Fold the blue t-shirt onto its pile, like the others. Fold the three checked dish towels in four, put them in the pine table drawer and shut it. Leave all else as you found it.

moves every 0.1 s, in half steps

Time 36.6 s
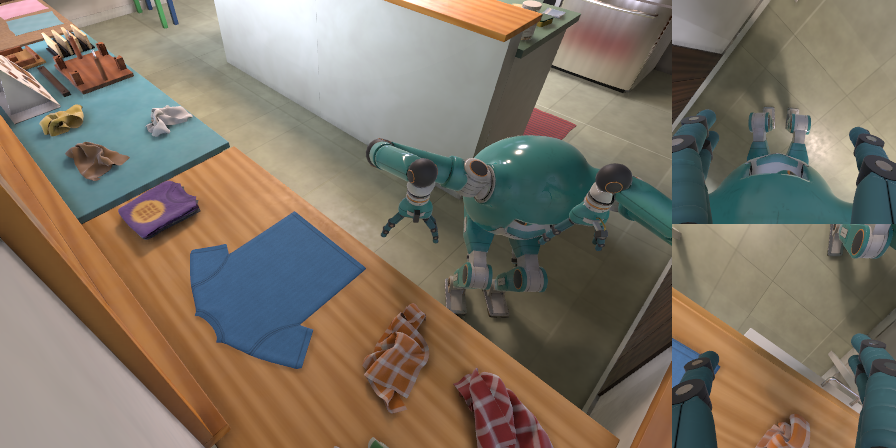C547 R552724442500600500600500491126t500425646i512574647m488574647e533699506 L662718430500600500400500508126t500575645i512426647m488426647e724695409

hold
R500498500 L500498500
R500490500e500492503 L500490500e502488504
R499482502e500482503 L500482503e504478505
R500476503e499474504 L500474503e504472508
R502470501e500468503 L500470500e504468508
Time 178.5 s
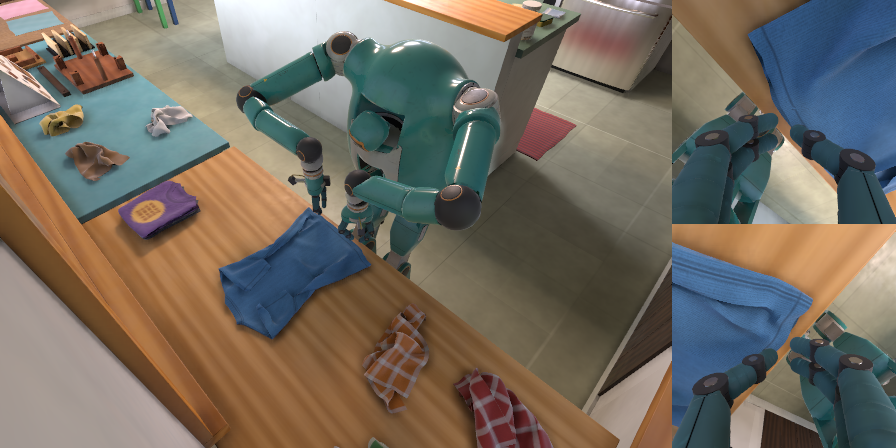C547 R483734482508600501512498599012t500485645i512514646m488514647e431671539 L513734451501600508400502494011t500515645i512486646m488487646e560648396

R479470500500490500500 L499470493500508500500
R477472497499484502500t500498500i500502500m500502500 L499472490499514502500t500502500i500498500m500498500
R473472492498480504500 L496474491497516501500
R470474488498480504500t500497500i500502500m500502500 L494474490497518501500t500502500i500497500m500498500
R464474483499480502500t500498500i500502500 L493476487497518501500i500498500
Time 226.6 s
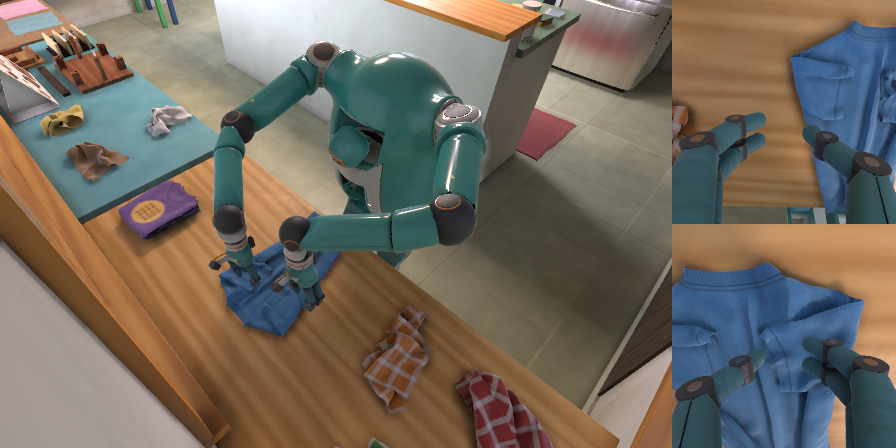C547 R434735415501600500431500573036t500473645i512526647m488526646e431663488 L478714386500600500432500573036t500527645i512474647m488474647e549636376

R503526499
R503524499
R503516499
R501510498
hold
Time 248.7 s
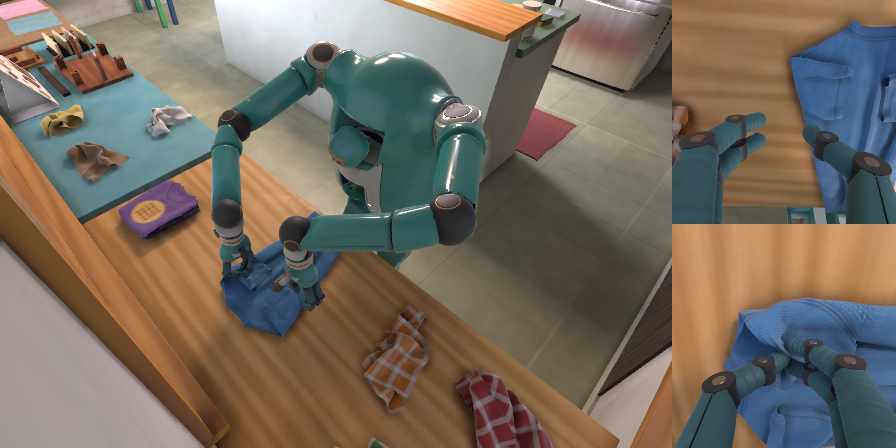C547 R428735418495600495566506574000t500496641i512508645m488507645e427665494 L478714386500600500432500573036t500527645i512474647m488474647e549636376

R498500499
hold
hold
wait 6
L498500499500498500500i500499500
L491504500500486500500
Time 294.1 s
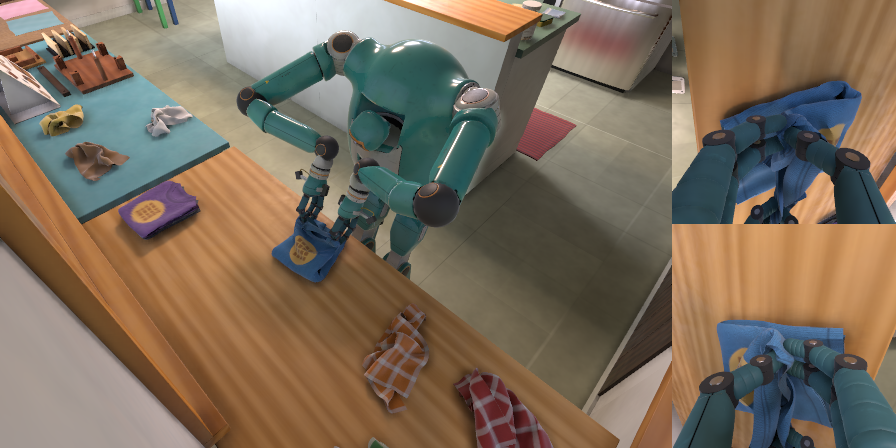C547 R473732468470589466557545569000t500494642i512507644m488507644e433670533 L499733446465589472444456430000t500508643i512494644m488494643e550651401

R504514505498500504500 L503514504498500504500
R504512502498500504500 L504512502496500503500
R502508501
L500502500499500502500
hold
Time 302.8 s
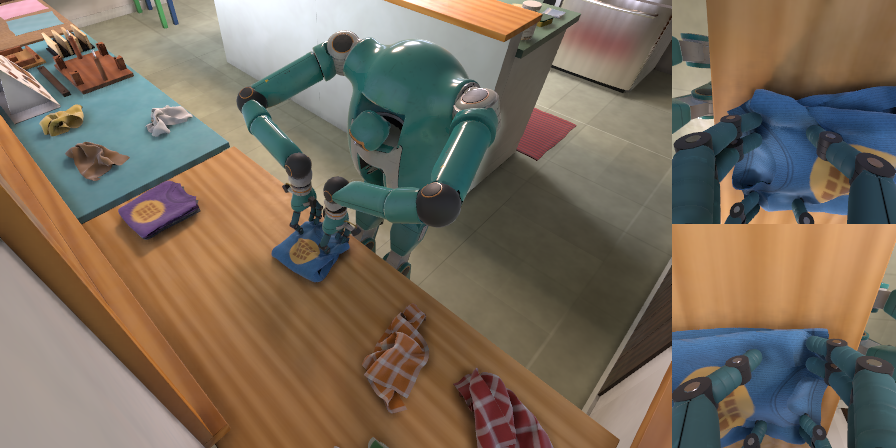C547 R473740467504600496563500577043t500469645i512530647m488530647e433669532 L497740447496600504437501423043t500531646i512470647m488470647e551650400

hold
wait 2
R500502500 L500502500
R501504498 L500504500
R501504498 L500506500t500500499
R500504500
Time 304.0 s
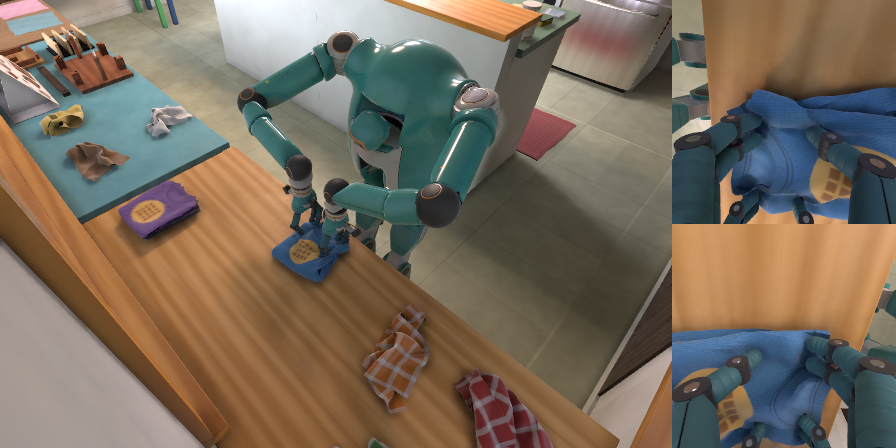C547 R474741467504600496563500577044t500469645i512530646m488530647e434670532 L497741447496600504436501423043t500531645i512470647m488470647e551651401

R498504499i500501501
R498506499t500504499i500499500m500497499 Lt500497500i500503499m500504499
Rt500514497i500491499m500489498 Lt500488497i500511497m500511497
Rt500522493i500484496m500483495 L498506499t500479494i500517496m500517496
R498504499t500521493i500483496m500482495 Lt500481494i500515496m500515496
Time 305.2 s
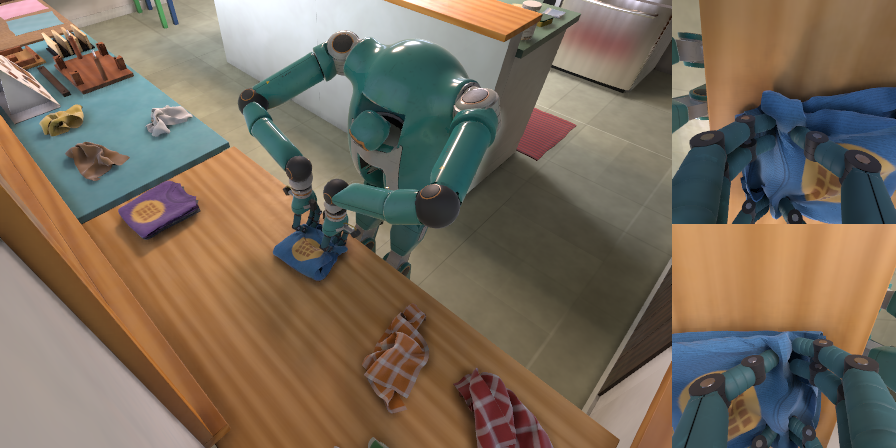C547 R474742467504600496563501577011t500486643i512516645m488513644e434671532 L496741447496600504437501423013t500515643i512484645m488485645e550652401

Rt500497502m500503502
R499506497t500496502m500504502 Lt500505502i500498501m500498501
Rt500492502i500506502m500508502 L499506497t500507502i500495501m500495501
R498506499t500489502i500509502m500512502 Lt500510502i500491501m500491501
R498506499t500488502i500509502m500512502 Lt500511502i500490501m500490501
Rt500489501i500509501m500512501 Lt500511502i500491501m500491501
Rt500490501i500509501m500512501 L499504497t500511502i500493501m500493500
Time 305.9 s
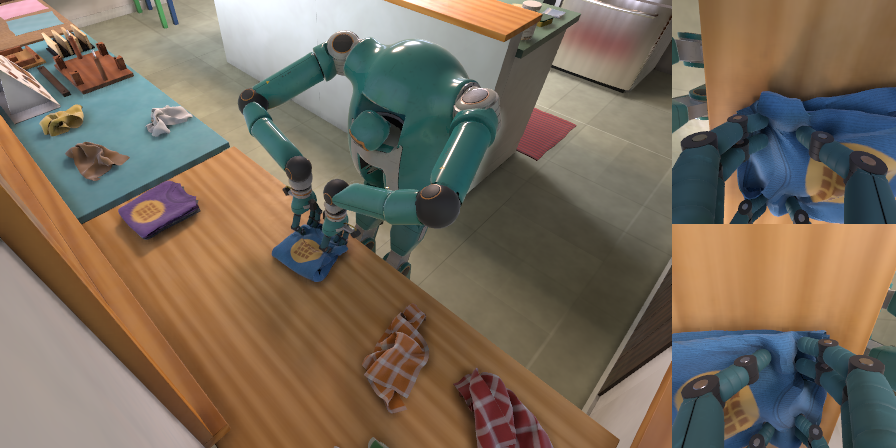C547 R473742467504600496563501577025t500478645i512521646m488519645e434671532 L496741447496600504437501423026t500521643i512477646m488477646e551652401

R500506500t500491501i500508501m500511502 L499504497t500511503i500495501m500495501
R500504500t500492501i500507501m500510502 Lt500510503
Rt500502500i500499500m500501501 L499506497t500500501i500502500m500503500
R499506502500500500500t500515496i500489498m500490498 Lt500487497i500512497m500513497
Rt500526491i500480495m500481495 L499506497t500476490i500521493m500521493
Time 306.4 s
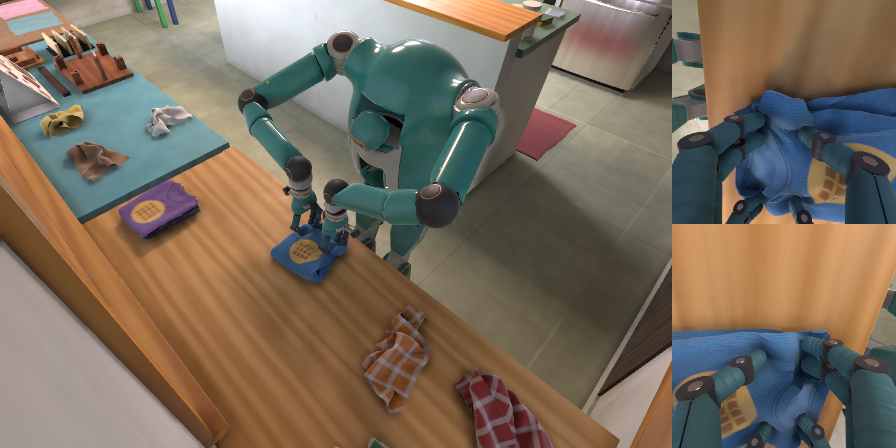C547 R473742467504600496563501577030t500477644i512524646m488523645e434671532 L496741446496600504436500423029t500522644i512476646m488476646e551652401

R498506499t500527489i500478493m500479493 Lt500477490i500521493m500520493
Ri500483494m500483495 Lt500485494i500514496m500513496
R498504499t500508498i500490497m500491498 L498502499t500496501i500506500m500505500
R498506499t500501502i500495500m500496501 L498504499t500500502i500502501m500501501
Rt500498503i500499501m500499501 L500506500t500502502i500501501m500500501
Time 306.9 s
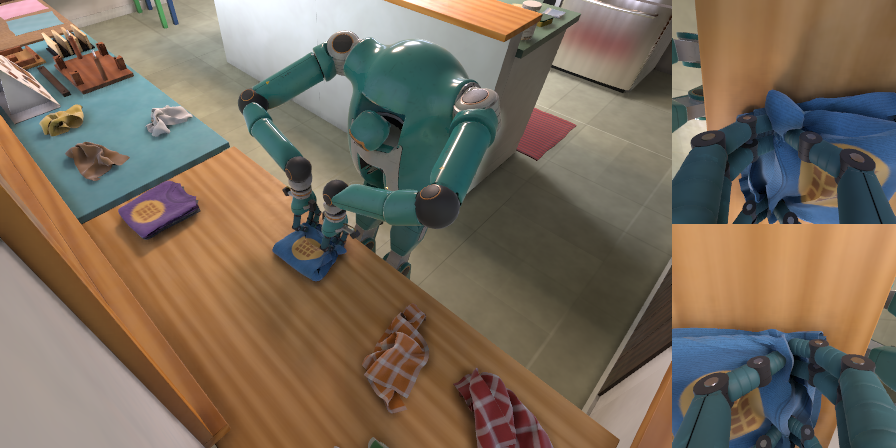C547 R473742466504600496563501577001t500493640i512512644m488511643e434671532 L496742446496600504437501423005t500509641i512486644m488487644e550652401

Rt500496503i500500501m500500501 Lt500503503i500501501m500500501
Rt500496503i500500501m500501501 Lt500504503i500500501m500499501
Rt500496502i500501501 L498508499t500504503
Rt500496502m500502502 L499508497
R498508499t500496502i500502501m500503502 Lt500505503i500499501m500499501
Rt500494502i500504501m500505502 L499506497t500507503i500497501m500497501
Rt500491503i500507502m500508502 Lt500510503i500495501m500496501
R498506499t500491503m500508502 L499506497t500511503m500496501
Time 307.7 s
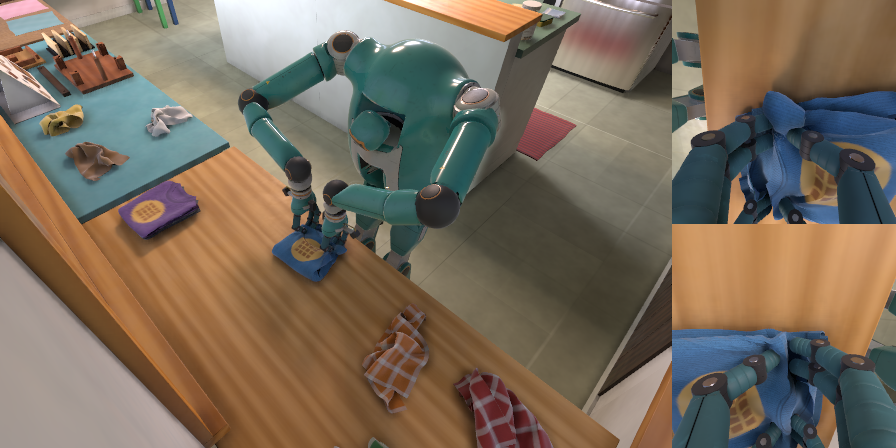C547 R473742466504600496563501577010t500487643i512514645m488513645e434671532 L496742446496600504436501423011t500512643i512483646m488483646e550652401

Rt500491502i500507501m500509502 Lt500511503i500496501
Rt500491502i500507501m500509502 Lt500512503m500498500
Rt500491502m500509502 L499506497t500512504i500497501m500498500
R499506502t500492502i500505502m500509502 Lt500512504i500497501m500498500
Rt500501500i500500501m500501501 Lt500502502i500501500m500502500
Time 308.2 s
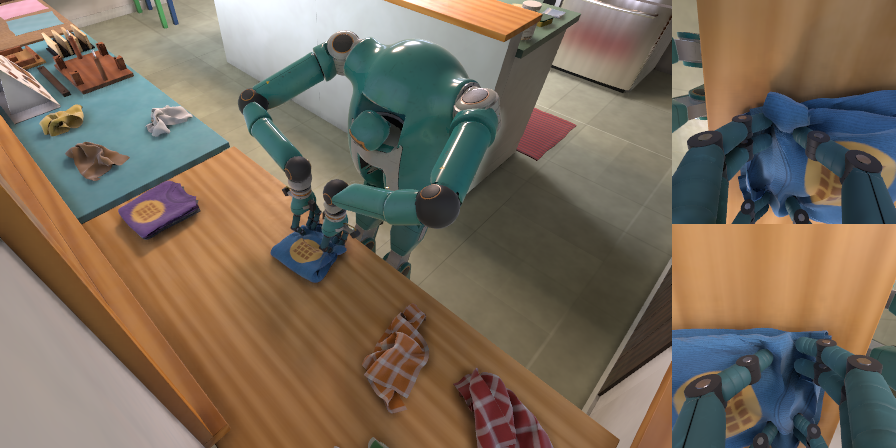C547 R473742466504600496563501577022t500480645i512520646m488518645e434671532 L496741446496600504436501423020t500517644i512480646m488480647e550652401

Rt500511496i500492498m500493498 L498506495t500494499i500507498m500508498
Rt500521491i500484494m500485495 Lt500488496i500512496m500513496
R498506499t500523490i500482493m500483494 L499506497t500489496i500512496
Rt500519491i500484494m500484494 Lt500488495i500512496m500511496
R498504499t500512494i500488496m500489496 Lt500492497i500509497m500507497
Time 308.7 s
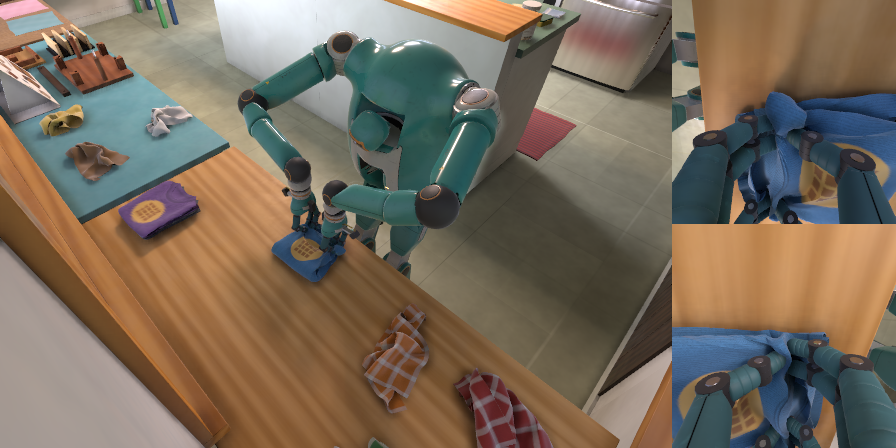C547 R473742466504600496563501577000t500494640i512510643m488509643e434671531 L496742446496600504437501423004t500510642i512487645m488489644e550652401

R500506500t500508497i500492498m500492498 L501506498t500495499i500506499m500505499
Rt500504499i500495499m500495499 Lt500497500i500504500m500503500
Rt500501501i500498500m500498500 L500508500t500499501i500502500m500501501
R500508500t500499502i500499501m500499501 Lt500500501
R498508499t500501501i500498500m500498500 Lt500497500i500505499m500504499
Rt500501500m500498500 L501508498
Rt500506498i500494498m500494498 Lt500491497i500509497m500509497
R499506497t500509496i500492497m500492497 L499506497t500484493i500515494m500515494
R497506496t500515492i500486494m500486494 Lt500478488i500521491m500519491
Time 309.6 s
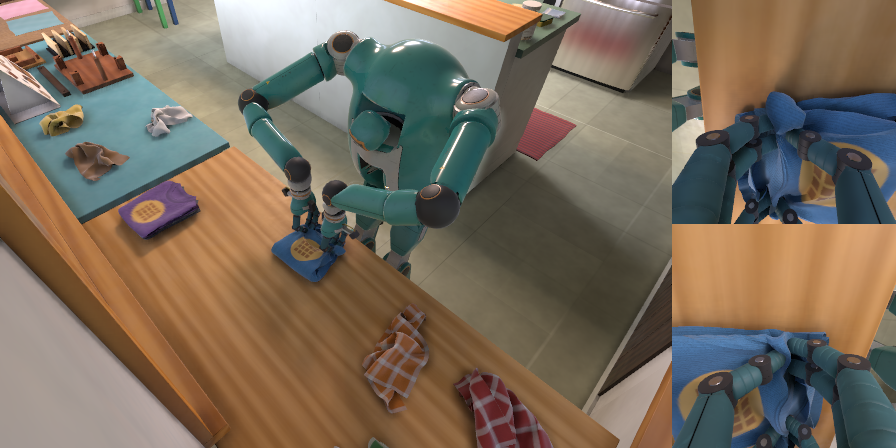C547 R473742466504600496563501577000t500493642i512510645m488509644e434671531 L496741446496600504436501423003t500509643i512487646m488490646e550652401

Rt500520488i500481492m500482492 L499506497t500477487i500522490m500520490
Rt500521487i500481491m500481491 L499506497t500477486m500521490
R496506498
L499506497
hold
hold
L499508497
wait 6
R496498498 L499496497
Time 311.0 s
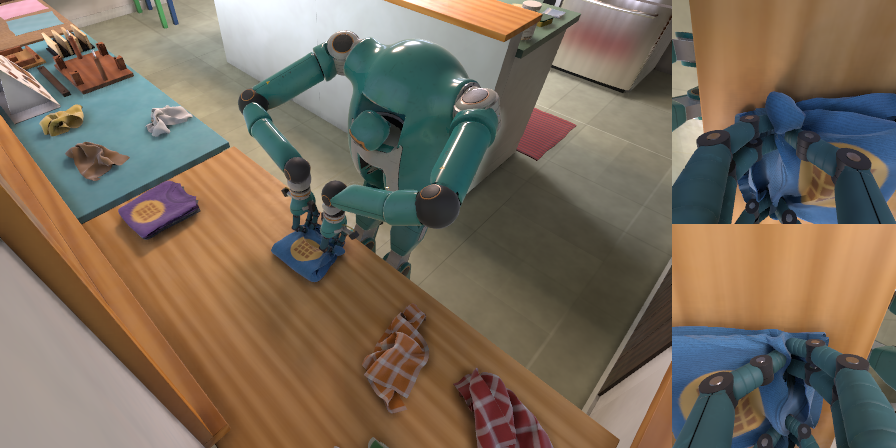C547 R473742466504600496563501577000t500494642i512509645m488508644e434671531 L495741445496600504436501423002t500508643i512488646m488490646e550652401

R496488495 L498488495
R494480494 L497482494
R496476495i500482491 L496478495
R496476498 L497476496
R496478498 L497476496
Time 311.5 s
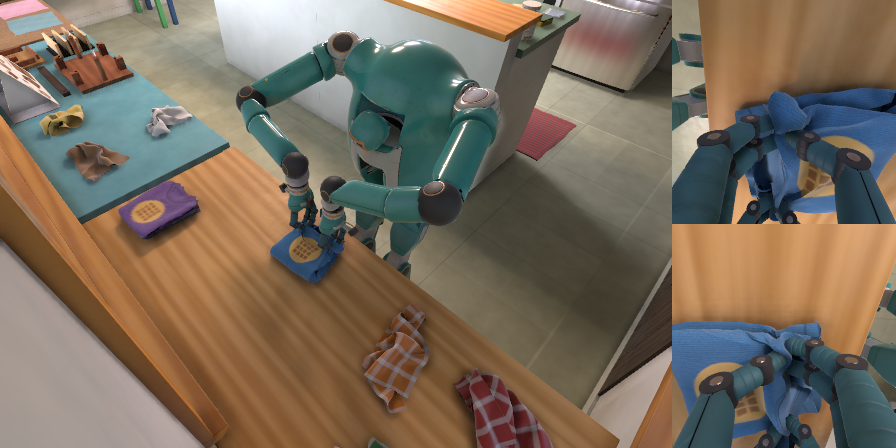C547 R471736464504600496563501577000t500494642i512508644m488508644e433668531 L495736444496600504436501423002t500508643i512488646m488490646e551649400

R497478496 L497478496
R497478496 L497478496
R496478498 L497478496
R496478498 L497478496
R497478496 L497478496
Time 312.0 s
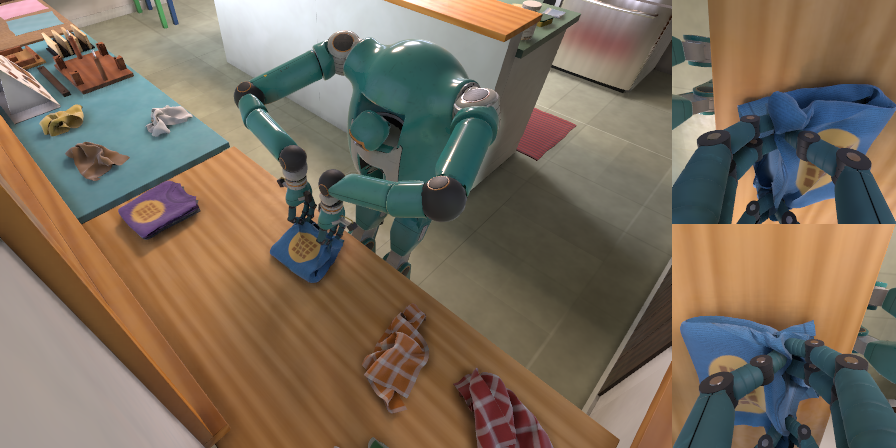C547 R470730464504600496563501577000t500494642i512508644m488508644e432664530 L494729443496600504436501423002t500508643i512488646m488490646e552645399

R497478496 L497480496
R498488499 L499490497
L500498500
hold
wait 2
R504514502 L502514501
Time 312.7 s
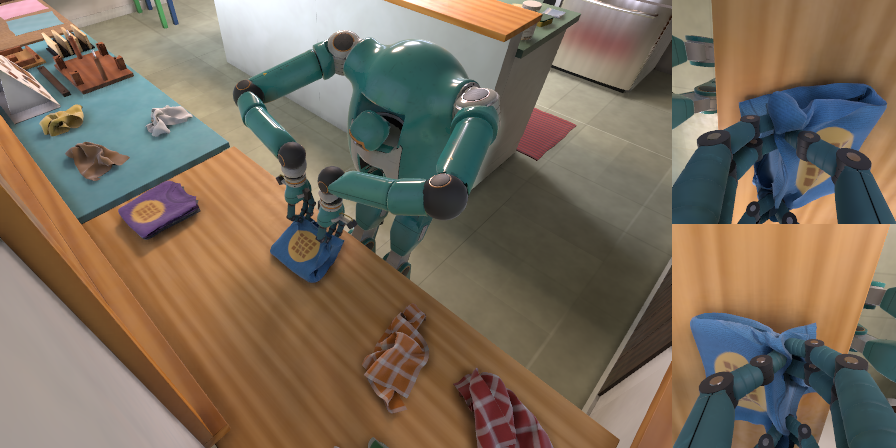C547 R470727463504600496563501577000t500494642i512508644m488508644e432663530 L494727443496600504436501423002t500508643i512488646m488490646e552644399

R504526505 L503526504
R506532506 L503534504
R504530505 L503532504
R504530505 L503530504
R504528505 L503526506
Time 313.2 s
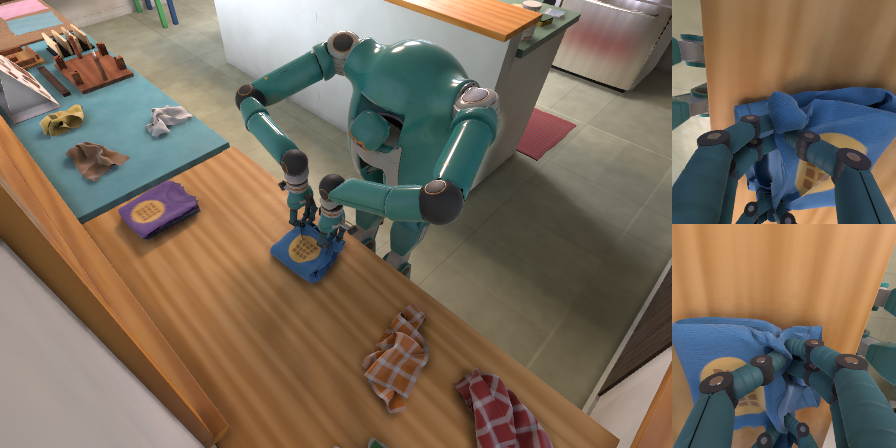C547 R471735464504600496563501577000t500494642i512508644m488508644e433667531 L494735444496600504436501423002t500508643i512488646m488490646e551649400

R505524503 L503524504
R504520502 L503520504
R501514503 L503516504e495504502
R501510503 L503512504t500478487
Lm500520490
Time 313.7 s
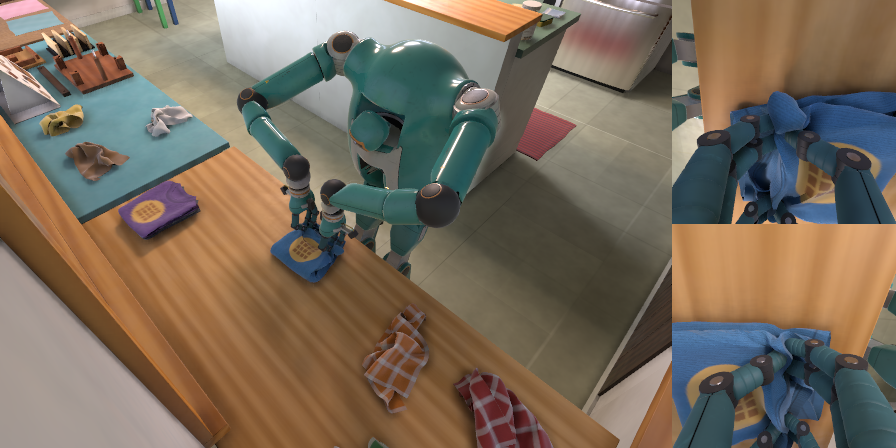C547 R472740465504600496563501577000t500494642i512508644m488508644e434670531 L495740445496600504437501423002t500508643i512488646m488490646e550651401

L504502502t500479488
L504502502t500484492i500516493m500515493
L504504502t500497499i500505498m500503498
L503502504t500506503i500498501m500496501
Lt500510503i500494501m500493501
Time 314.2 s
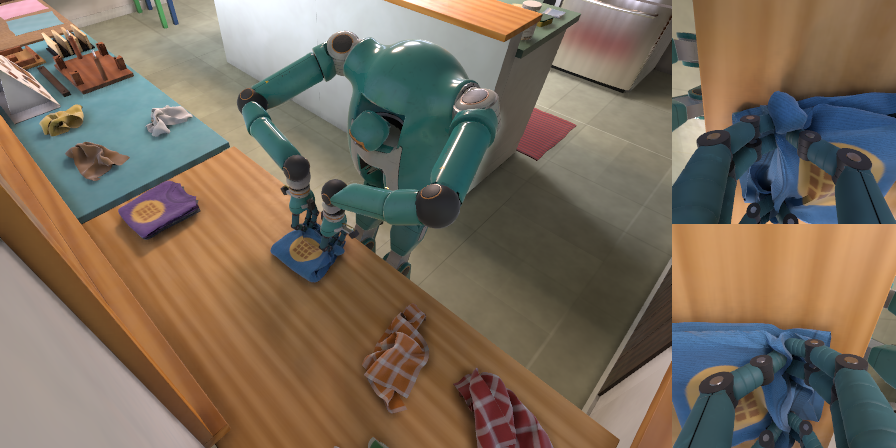C547 R472740465504600496563501577000t500494642i512508644m488508644e434670531 L495740445496600504436501423005t500510644i512488646m488489646e550651401

L502502501t500510502i500494501m500493501
L502502501t500509501i500495500m500495500
L502502501t500509501i500496500m500496500
L502502501t500509501i500497500m500497500
Lt500508500i500497500m500496500
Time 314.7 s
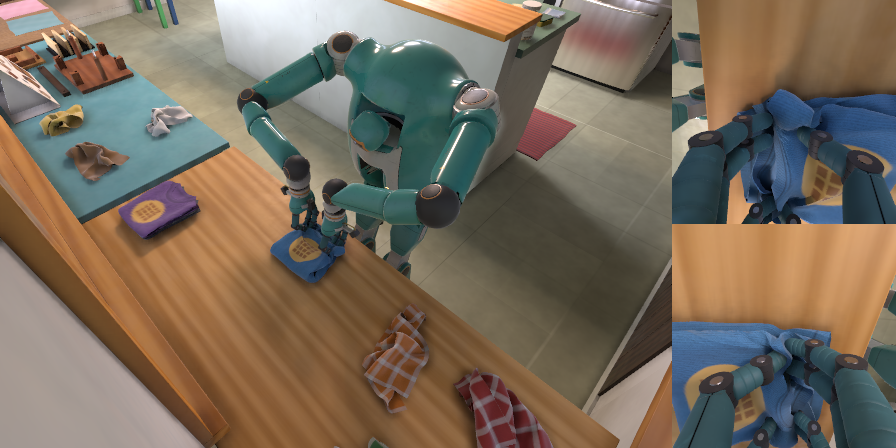C547 R472740465504600496563501577000t500494642i512508644m488508644e434670531 L496740446496600504437501423025t500523646i512480647m488481647e551652400

L501502503t500508500i500496500m500496500
Lt500507500m500496500
L501502503t500507500i500495500m500495500
L502502501
L502502501t500506500i500495500m500495500
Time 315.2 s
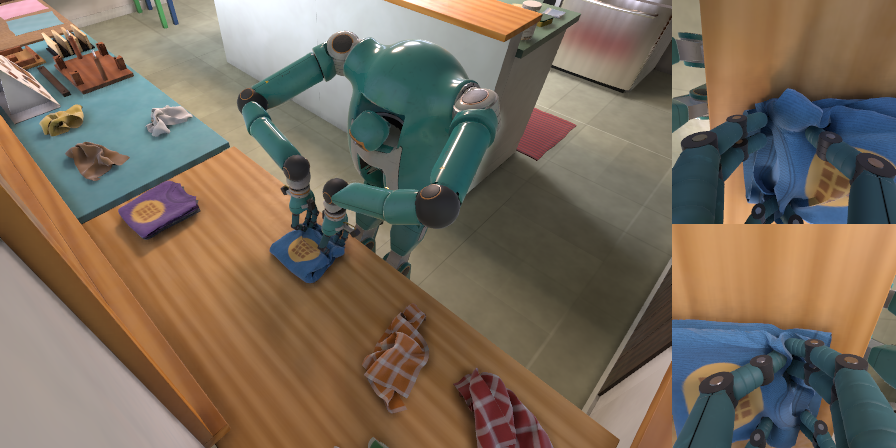C547 R472740465504600496563501577000t500494642i512508644m488507644e434670531 L496741446496600504436501423038t500531645i512475647m488475647e550652401

hold
L502502501t500506500i500496500m500496500
Li500497500m500497500
L502502501t500506501i500495500m500495500
hold
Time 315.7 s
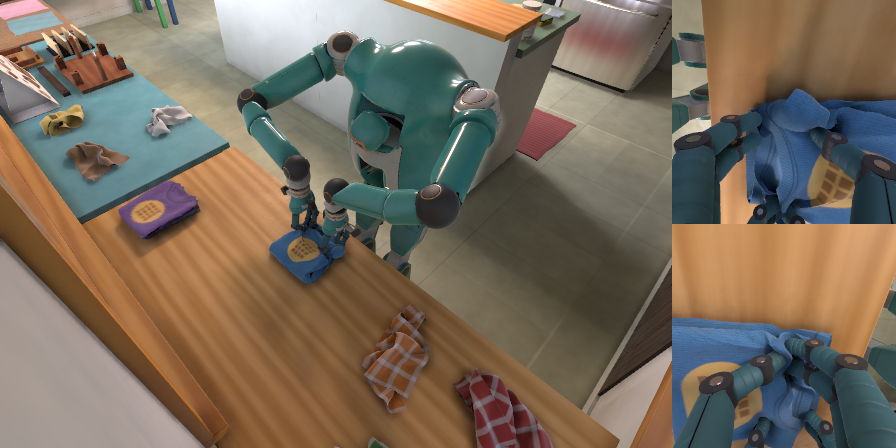C547 R472740465504600496563501577000t500494642i512508644m488507644e434670531 L497741447496600504436501423049t500536645i512469647m488469647e551652401

L502500501
L502498501t500503500
L502494501t500503500i500498500m500498500
L501488503t500502500
L501482503i500498500m500498500
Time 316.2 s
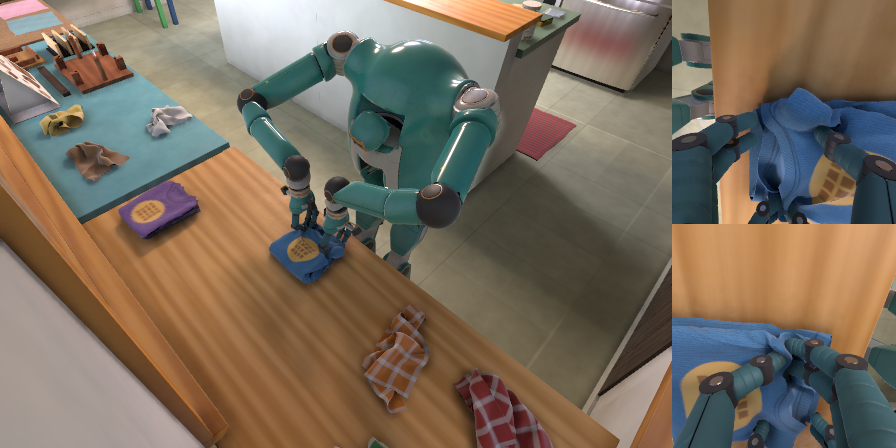C547 R472740465504600496563501577000t500494642i512508644m488507644e434670531 L497739447496600504437501423056t500539645i512466647m488466647e551651400

L502476501t500499500
L502472501i500498500m500498500
L502472501t500498500
L501474503i500499500m500499500
L499484502
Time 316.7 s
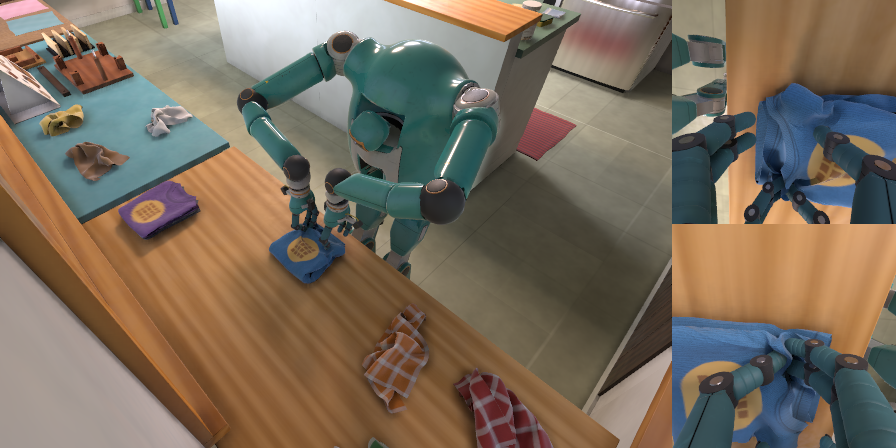C547 R472740465504600496563501577000t500494642i512508644m488507644e434670531 L498732448496600504437501423057t500538646i512464647m488464647e552647399

Lt500499500
hold
hold
L502508501497502501500
L504516500496502503500
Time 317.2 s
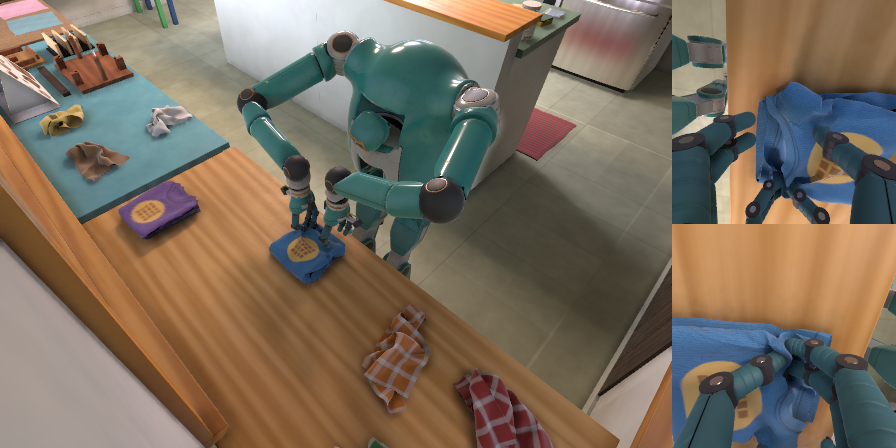C547 R472740465504600496563501577000t500494642i512508644m488508644e434670531 L498732448496600504436500423056t500537646i512464647m488464647e552647400

L506520501495502504500
L506520501495502504500
L505520503495504504500
L505520503495504504500
L504520502495502504500
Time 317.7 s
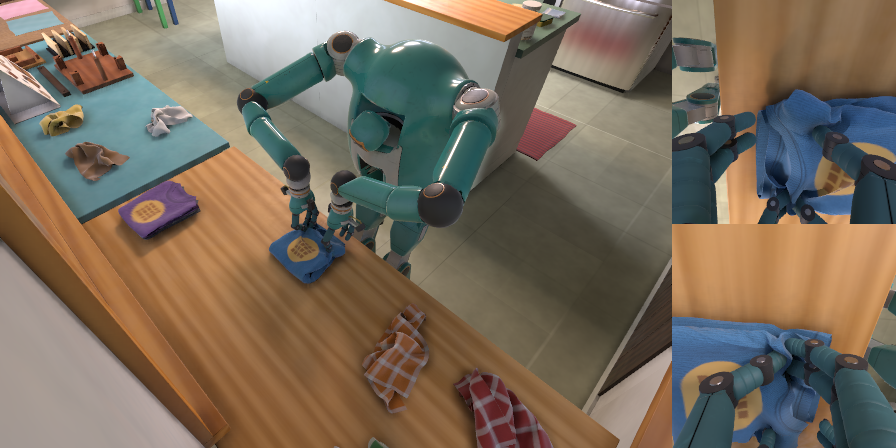C547 R472740465504600496563501577000t500494642i512508644m488508644e434670531 L499738448492600499434494425056t500537646i512464647m488464647e552650400

L504518502495502504500e496506503
L502512501
hold
hold
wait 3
L500504500
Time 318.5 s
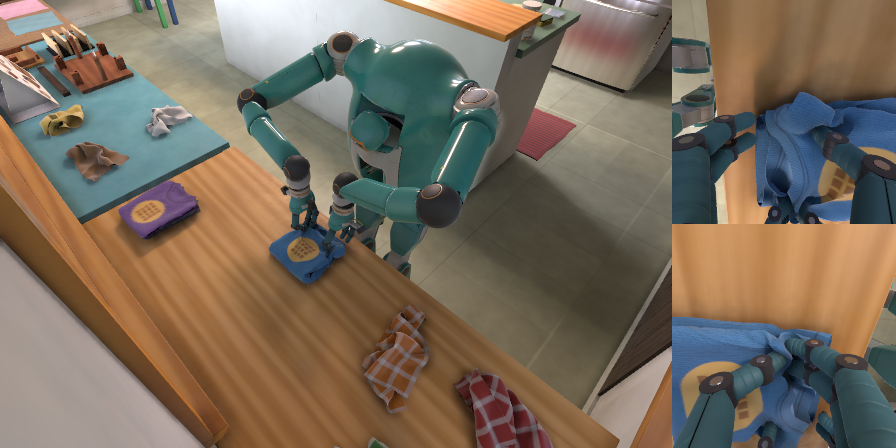C547 R472740465504600496563501577000t500494642i512508644m488508644e434670531 L499740448490599497434492426056t500537646i512464647m488464647e551651400

hold
L500506500
L500506500
L500506500
L500506500
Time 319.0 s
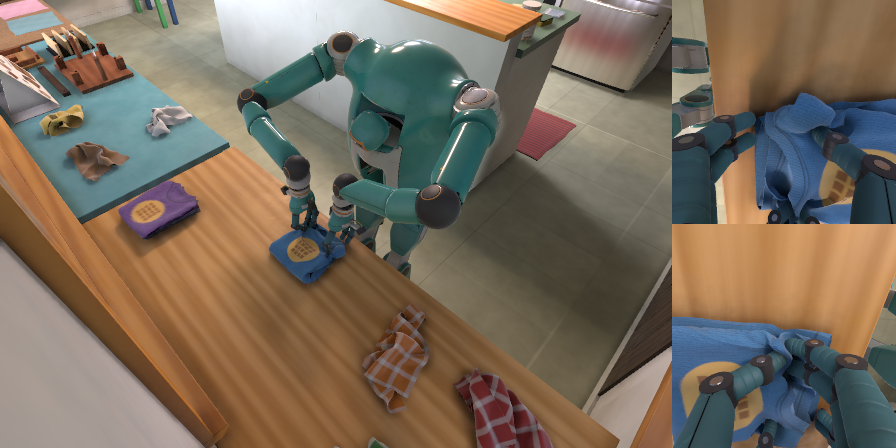C547 R472740465504600496563501577000t500494642i512508644m488508644e434670531 L499741448490599497434491426056t500537646i512464647m488464647e551652400

hold
L500504500
hold
L499504497t500497500i500502500m500502500
L497506496t500491499i500507499m500507499
Lt500484497i500513498m500513498
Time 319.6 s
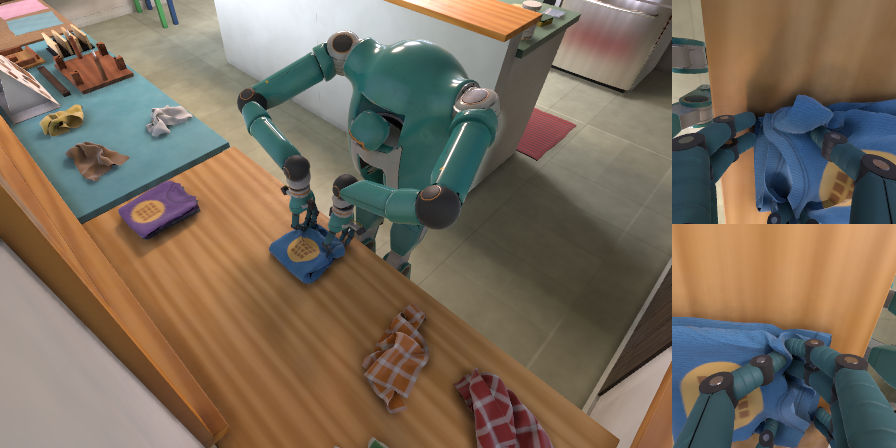C547 R472740465504600496563501577000t500494642i512508644m488508644e434670531 L499742448490599497434491426051t500534645i512465646m488466647e551652400

L497504496t500474492i500521495m500520495
L497504496t500473490i500522494m500521494
Lt500484495i500514497m500514497
L498504499t500495500i500505500m500506500
L496502498t500506504i500496502m500496502
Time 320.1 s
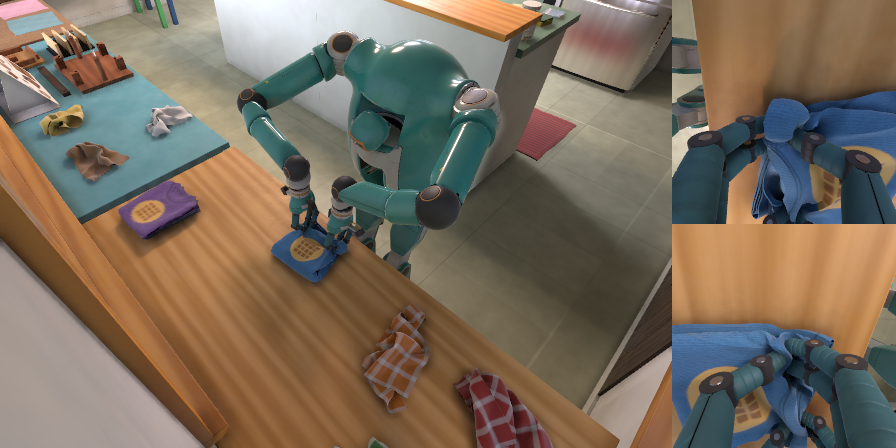C547 R472740465504600496563501577000t500494642i512508644m488508644e434670531 L498742447490599497434491426007t500511639i512486643m488486643e551653400

L497502496t500513505i500490503m500490503
L496504495t500516505i500489503m500489503
L496504495t500513505i500493503
L496504495t500511504i500498501m500495502
L497506494t500501502i500502500m500502500
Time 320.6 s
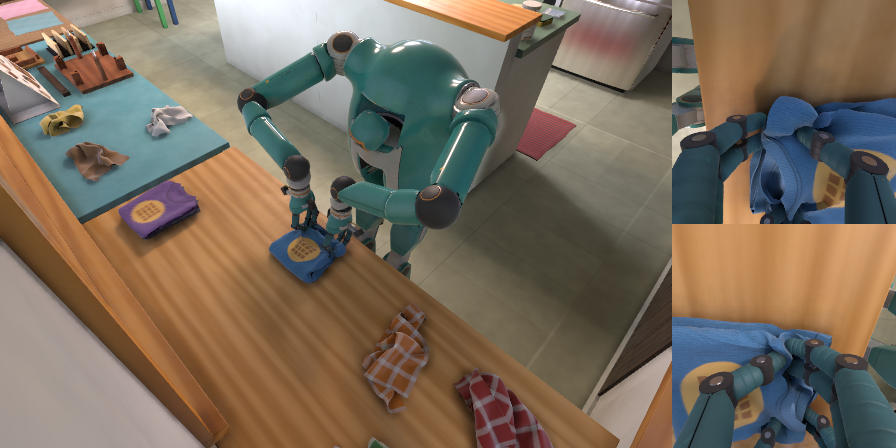C547 R472740465504600496563501577000t500494642i512508644m488508644e434670531 L498742447490599497434491426030t500522644i512476646m488475647e551652401

L497506494t500488497i500510497m500512497
L497506494t500478491i500519494m500521493
L497506496t500474488i500522492m500523492
L499504497t500479490i500518493m500518493
L497504496t500486494i500512496m500512496
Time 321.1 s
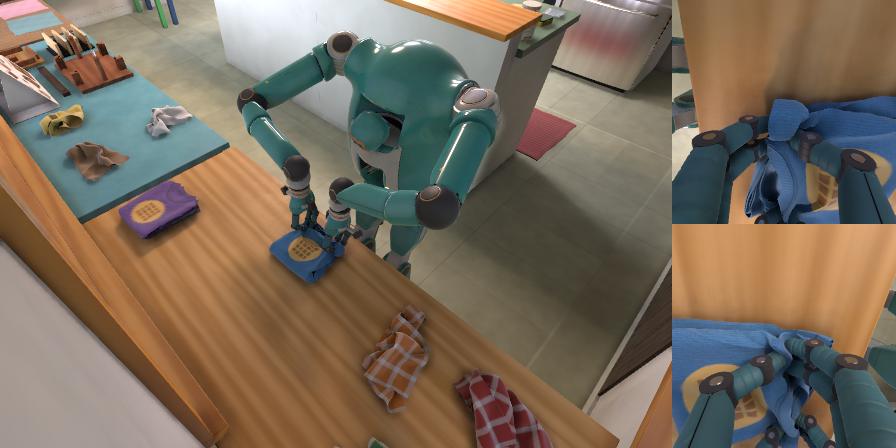C547 R472740465504600496563501577000t500494642i512508644m488508644e434670531 L497742445490599497434491426002t500508640i512489643m488489643e551653400

Lt500486494i500512496m500513496
L497504496m500512496
L497506494t500483491i500516494m500516493
L497506494t500482491i500517494m500517493
L497506494t500482490i500517493
